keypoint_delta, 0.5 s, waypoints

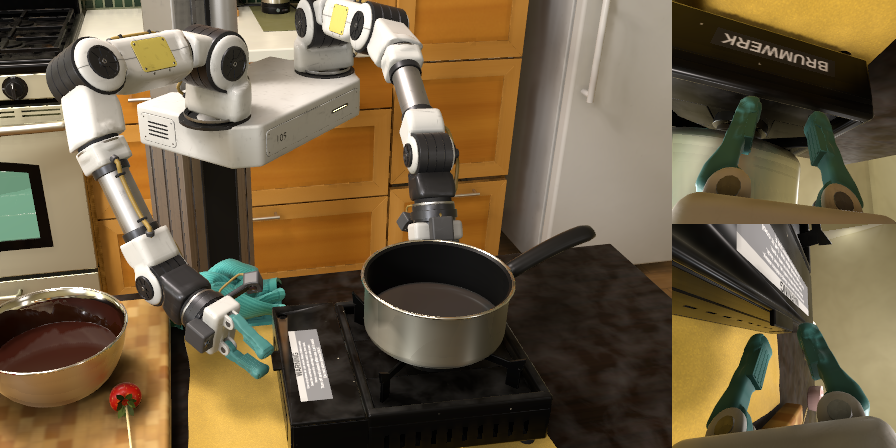R -96 626 830, 75 26 -61, 20 -97 -16, 23. L 160 604 990, 7 87 -49, 99 1 16, 38. Camera 710, 0 46 89, 100 -1 0

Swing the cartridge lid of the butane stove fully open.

R512501499499501500499501500 L500510500500499499500500499
